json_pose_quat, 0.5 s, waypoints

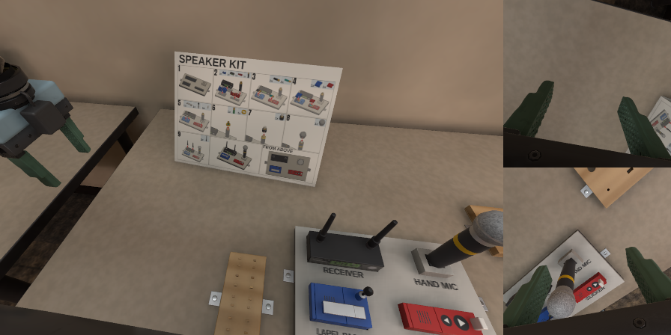R 452 -441 266, 0 1 -100, -47 -88 0, 80. L 415 360 212, 0 0 -100, 100 0 0, 69. Base. Camera 207 10 483, 66 9 -75, 13 -99 0
{"right": {"position": [0.452, -0.441, 0.266], "rotation": [0.003, -0.970, 0.243, 0.001], "gripper": 0.080}, "left": {"position": [0.415, 0.360, 0.212], "rotation": [0.001, -0.706, -0.708, -0.001], "gripper": 0.069}, "base": [0.000, 0.000, 0.000]}

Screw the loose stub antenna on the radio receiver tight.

{"right": {"position": [0.458, -0.456, 0.268], "rotation": [0.000, -0.970, 0.245, -0.001]}, "left": {"position": [0.415, 0.359, 0.212], "rotation": [0.000, -0.705, -0.709, -0.005]}, "base": [0.001, 0.000, 0.000]}
